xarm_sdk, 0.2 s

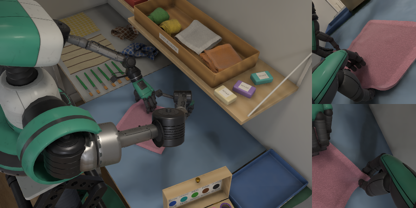R 562 2 37, -12 -7 -99, 77 62 -14, 0, tips 16 43 122, 20 57 125, 4 56 124, -13 53 121, -27 55 109. L 463 149 20, 0 -8 -100, -11 99 -8, 63, tips 15 -8 124, 21 -86 125, 4 -87 125, -12 -85 121, -26 -84 111. Base. Camera -26 -653 1092, 38 55 -75, 83 -56 1
right.set_servo_cartesian([561.9, 2.2, 36.9, -172.0, -0.9, 128.9])
right.set_gripper_position(0)
right.move_thumb(15.8, 42.6, 122.5)
right.move_index(20.5, 57.3, 124.8)
right.move_middle(4.0, 56.0, 123.9)
right.move_ring(-12.9, 53.3, 121.3)
right.move_little(-27.0, 54.7, 109.1)
left.set_servo_cartesian([462.7, 149.3, 20.4, -175.6, -0.3, -173.4])
left.set_gripper_position(559)
left.move_thumb(15.4, -8.3, 124.2)
left.move_index(20.6, -85.8, 125.1)
left.move_middle(4.1, -87.1, 125.2)
left.move_ring(-12.3, -85.2, 121.4)
left.move_little(-26.5, -83.8, 110.6)
base.move(0.0, 0.0, 0.0)

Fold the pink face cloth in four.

right.move_thumb(16.7, 52.6, 118.5)
right.move_index(20.1, 49.5, 122.0)
right.move_middle(4.1, 54.3, 123.2)
right.move_ring(-12.9, 53.2, 121.3)
right.move_little(-27.1, 55.3, 109.1)
left.set_servo_cartesian([461.5, 152.7, 21.0, -175.7, -0.4, -173.4])
left.set_gripper_position(478)
left.move_thumb(15.4, -13.3, 124.2)
left.move_index(20.6, -79.9, 125.1)
left.move_middle(4.1, -82.1, 125.2)
left.move_ring(-12.3, -80.2, 121.4)
left.move_little(-27.8, -85.5, 108.9)
base.move(-0.1, 0.0, 0.0)
